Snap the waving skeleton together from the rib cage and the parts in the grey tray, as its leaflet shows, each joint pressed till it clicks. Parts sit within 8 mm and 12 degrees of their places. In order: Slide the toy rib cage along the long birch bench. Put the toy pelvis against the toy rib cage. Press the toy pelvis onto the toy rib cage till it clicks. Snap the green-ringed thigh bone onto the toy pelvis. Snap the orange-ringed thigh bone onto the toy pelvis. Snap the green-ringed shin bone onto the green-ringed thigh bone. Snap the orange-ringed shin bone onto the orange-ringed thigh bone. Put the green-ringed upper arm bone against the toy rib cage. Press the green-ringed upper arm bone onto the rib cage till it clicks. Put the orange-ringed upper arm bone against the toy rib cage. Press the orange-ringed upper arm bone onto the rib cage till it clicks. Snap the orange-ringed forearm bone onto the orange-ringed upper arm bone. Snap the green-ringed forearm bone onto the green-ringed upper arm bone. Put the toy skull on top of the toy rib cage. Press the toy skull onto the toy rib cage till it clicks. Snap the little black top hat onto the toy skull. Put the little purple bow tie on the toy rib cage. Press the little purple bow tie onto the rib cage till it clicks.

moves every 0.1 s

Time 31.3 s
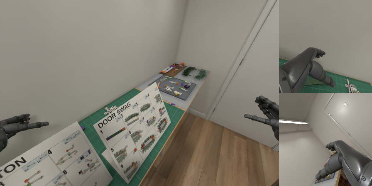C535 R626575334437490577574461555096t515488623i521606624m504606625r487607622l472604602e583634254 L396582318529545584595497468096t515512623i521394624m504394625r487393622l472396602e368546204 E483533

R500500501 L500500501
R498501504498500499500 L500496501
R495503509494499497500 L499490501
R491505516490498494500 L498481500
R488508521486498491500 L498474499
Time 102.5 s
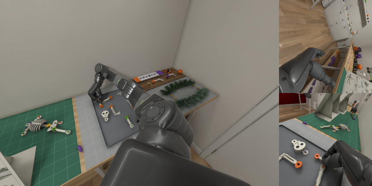C542 R433631371525593472424500435000t515540624i517549625m506544565r490542558l478541553e494589353 L356613120406506534525443579096t515512623i521394624m504394625r487393622l472396602e482619126 E431541

Rt501503499i501497499
Ri500498499m501500500r499500500l501500500
R502498499t501501499i500501500m500499502r500499501l500500501
R504496496t500493500i498511502m500499505r500498503l501498502
R506494494500499500500t500484500i498523503m500500506r500498507l500499504
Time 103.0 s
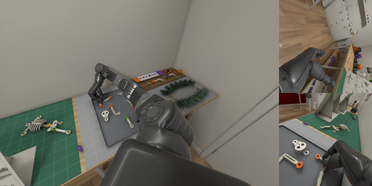C542 R434630370525593472424501435000t515535624i517552626m506544567r490541559l479540553e495589353 L356613120406506534525443579096t515512623i521394624m504394625r487393622l472396602e482619126 E431541

R506494493t500481500i498522501m500500506l501498507
R505495494i499521499m500500506
R505495495499500500500t500493499r500500502
R504496496i499506499r500500502l500500501
R503497496
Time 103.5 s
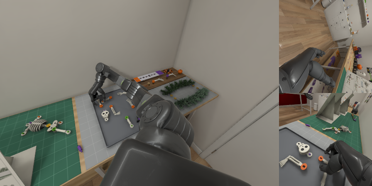C542 R436628368525593472425500434026t515518624i515575626m506544574r490540566l479539559e499591353 L356613120406506534525443579096t515512623i521394624m504394625r487393622l472396602e482619126 E431541

R501498497t500500501
R501498498t500501501
Ri500499499
Rt500501500
hold
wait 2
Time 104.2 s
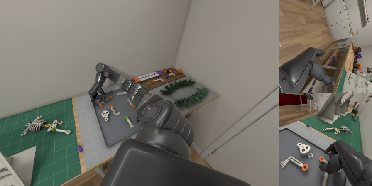C542 R437627367525593471425500434025t515519625i515574625m506544574r490540566l479539559e500591353 L356613120406506534525443579096t515512623i521394624m504394625r487393622l472396602e482619126 E431541

R501506496500503501500t500505500i500496501
R503512493500506501500
R503515493t500505500i500495500
R502513497t500505500i500493500
R500509499t500505500i500493500
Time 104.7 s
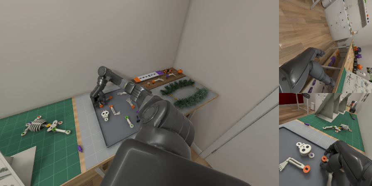C542 R438633365522593470421499438015t515526625i515568626m506544574r490540566l479539559e505595352 L356613120406506534525443579096t515512623i521394624m504394625r487393622l472396602e482619126 E431541

R499505500t500505500i500494500
Rt500505500i500493500
Rt500505500i501493500
Rt500502500i501495500
Rt500507498i501492497m500500499r500500499
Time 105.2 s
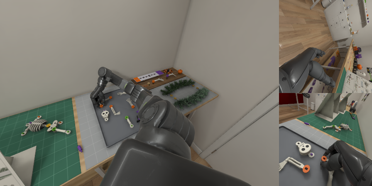C542 R437633365522593470421499438008t515529625i516562627m506544574r490540566l479539559e504595352 L356613120406506534525443579096t515512623i521394624m504394625r487393622l472396602e482619126 E431541

Rt501513496i502487495m500500497r500500497l501500498
Rt502519494i503483493l501500497
Rm500500497r500500497
Rt502519494i503482494m500500497r500500497l501500497
Rm500500497r500500497
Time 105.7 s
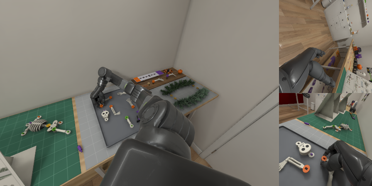C542 R437634365522593470421499438007t515531624i517560626m506544570r490540562l479539556e505595352 L356613120406506534525443579096t515512623i521394624m504394625r487393622l472396602e482619126 E431541

R499493500501501500500m500500497r500500497l500500498
R498481500501502500500m500500497r500500497l500500498
R496467499500506500500
R491457496500512500500m500500497r500501497l500501498e509489508
R487459494500517500500
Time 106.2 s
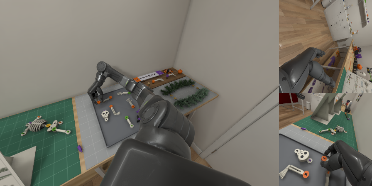C542 R435621364519593469415500447007t515531624i517560626m506544566r490540558l479540553e507593354 L356613120406506534525443579096t515512623i521394624m504394625r487393622l472396602e482619126 E431541

R485469493500520500500m500500497
R485482493499521500500t503518494m500501498r500501499l500501499
R485492493499521500500
R485498493500521501500
R484500492500521501500r500501499l500501499
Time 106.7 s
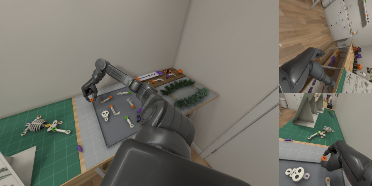C542 R429615361509593464403500475007t516531624i517561626m506545563r490541557l478541552e512593354 L356613120406506534525443579096t515512623i521394624m504394625r487393622l472396602e482619126 E431541

R485500491500521500500
R485500491500522500500
R485500491500522500500r499502499
R484500491500522500500
R484500490500521500500
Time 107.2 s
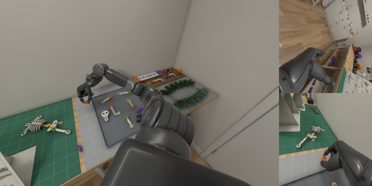C542 R421615357496593463400500510007t516531624i517561626m506545563r490543555l478542551e517596353 L356613120406506534525443579096t515512623i521394624m504394625r487393622l472396602e482619126 E431541

R485500489500521500500
R485499489500521500500
R485500488500521500500
R485500488500521501500
R485500488501521500500
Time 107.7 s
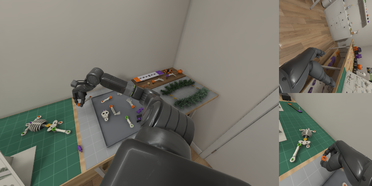C542 R413615351482593467411499546007t516531624i517561626m506545563r490543555l478542551e517599351 L356613120406506534525443579096t515512623i521394624m504394625r487393622l472396602e482619126 E431541

R485500488500522500500
R485499487500522500500
R485500487500521500500
R485499487501521500500
R486500487500521500500
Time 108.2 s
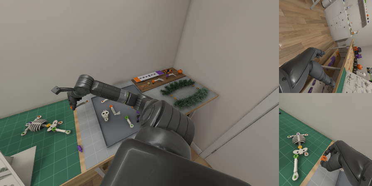C542 R407615346473593475430499571007t516531624i517561626m506545563r490543555l478542551e508605346 L356613120406506534525443579096t515512623i521394624m504394625r487393622l472396602e482619126 E431541

R486499486500521500500
R486500486500521500500
R485500485501522500500t503518495
R486502485500521500500
R486505485500521500500
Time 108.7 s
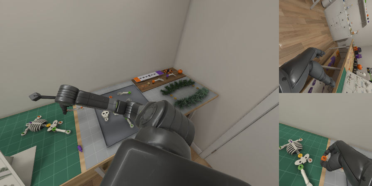C542 R400615339466593486459499591007t517531625i517561626m506545563r490543555l478542551e495610338 L356613120406506534525443579096t515512623i521394624m504394625r487393622l472396602e482619127 E431541

R486513485500521500500
R486525485501521500500
R489532487500517500500
R493533492500511500500
R497525497500506500500
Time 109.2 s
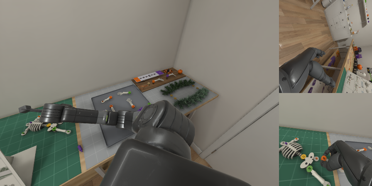C542 R394626333463593496487499599007t517531625i517561626m506545563r490543555l478542551e486615327 L356613120406506534525443578096t515512623i521394624m504394625r487393622l472396602e482619127 E431541

R499514500
hold
hold
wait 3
R501500502e501498504
hold
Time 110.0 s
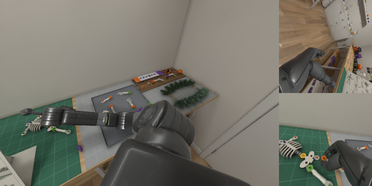C542 R394630333463593497489499599007t517531625i517561626m506545563r490543555l478542551e486616326 L356613120406506534525443578096t515512623i521394624m504394625r487393622l472396602e482619127 E431541

hold
hold
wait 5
R493500501501500499500
R486501501501500497500
R481502501501499496500
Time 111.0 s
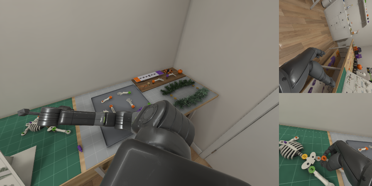C542 R391630333465594498489498599007t517531625i517561626m506545563r490543555l478542551e484615326 L356613120406506534525443579096t515512623i521394624m504394625r487393622l472396602e482619127 E431541

R482502501501499496500
R488504501
R495505501
R500506501
R501506501
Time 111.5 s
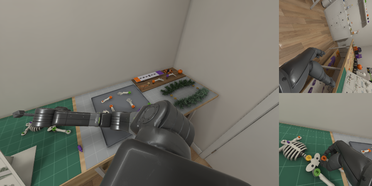C542 R387632333468595499488497599007t517531625i517561626m506545563r490543555l478542551e479614324 L356613120406506534525443579096t515512623i521394624m504394625r487393622l472396602e482619127 E431541

R501507501
R500508501500499500500
R501509501
R501509501
R501504500500501499500
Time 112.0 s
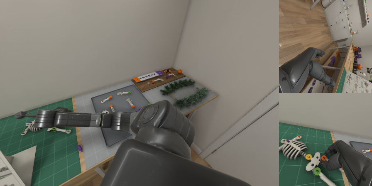C542 R387633334467594499487497599007t518531625i517561626m506545563r490543555l478542551e480614324 L356613120406506534525443578096t515512623i521394624m504394625r487393622l472396602e482619127 E431541

R500499500500502499500
R500496500
R500494501
R500494501
hold
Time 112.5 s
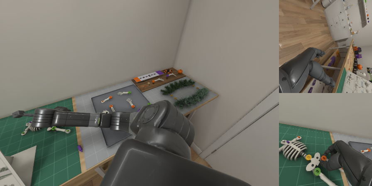C542 R387632333467595499489497599007t517531625i517561626m506545563r490543555l478542551e479614324 L356613120406506534525443578096t515512623i521394624m504394625r487393622l472396602e482619127 E431541

hold
hold
R500502501t501513496i501486495
R501504501t500505499i500495499
R501505501t500499500i500501500
Rt500499500
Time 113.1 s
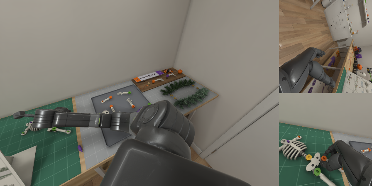C542 R387633333467595499489497599009t517529625i517562627m506545563r490543555l478542551e480614323 L356613120406506534525443578096t515512623i521394624m504394625r487393622l472396602e482619127 E431541

R500500501t500498500i500502500
R501498501t500498500i500502500
R503488504t500495499i500507499m500500502r500499501l500499501
R507477509500498500500t499491499i499510499m500499505r500499502e502492512
R516468520499495501500i499510499m500500506r500498506l501498505e512490523
R526467531499492501500t499495500m500500506r500499504l501499504e525489531
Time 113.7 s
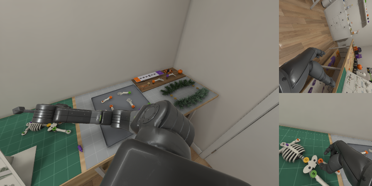C542 R390626336467594499487497599022t516521624i516572626m506544567r490542558l478540552e481612327 L356613120406506534525443578096t515512623i521394624m504394625r487393622l472396602e483619127 E431541

R535473540499490501500t499498500i499502500m500500506r500498507l501498504e538491534
R540480542499489501500m500499505r500499505l501499505e547491534
R543490542499488501500r500499505
R545495541499487501500r500500502
R547498539499487501500r500500501
